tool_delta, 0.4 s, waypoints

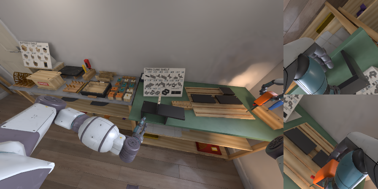R 851 453 444, 0 100 1, -17 -1 99, 35, tips 21 29 153, 31 85 154, 6 85 154. L 15 630 346, 41 -1 91, -3 -100 1, 50, tips 21 -23 154, 30 -93 154, 6 -94 154. Base. Camera 755, 0 71 71, 100 0 0

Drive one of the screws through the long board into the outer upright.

R499499499500500500485t503540486i499475491m500484494 L499500500500500500501t500500500i500501500 B500514500
